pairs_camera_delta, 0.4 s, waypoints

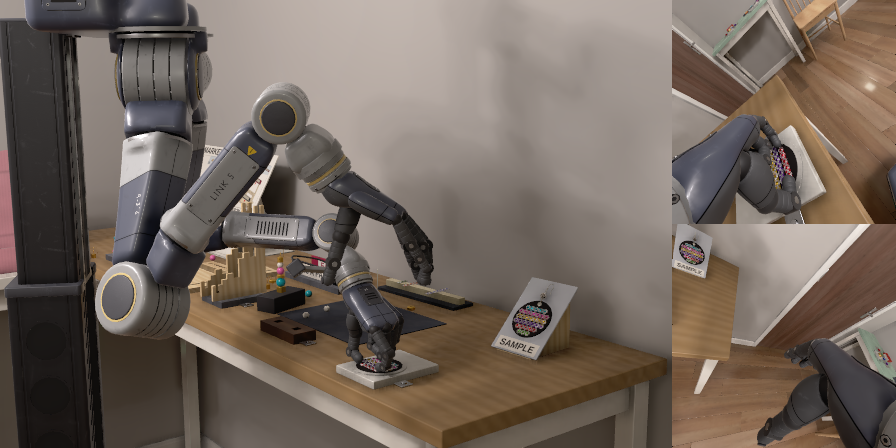R 49 64 1185, 1 98 18, 99 -3 10, 96, tips 15 -12 123, 21 106 124, 4 106 125, -13 107 122, -28 104 102. L 56 240 1547, 2 98 18, -56 -14 81, 26, tips 16 -19 107, 16 -75 107, 6 -45 63, -10 -42 56, -22 -42 51. Base. Camera 528, -2 -98 -18

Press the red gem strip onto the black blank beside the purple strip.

R: position x=+0 y=+0 z=+0 | L: position x=+0 y=+3 z=+1 grip=-1 thumb thumb_x=-1 thumb_y=+1 thumb_z=+0 index index_x=+0 index_y=+0 index_z=+0 middle middle_x=+0 middle_y=+0 middle_z=+0 ring ring_x=-1 ring_y=+0 ring_z=+1 little little_x=+0 little_y=+0 little_z=+0 | base forward=+0 left=+0 turn_left=+0.0
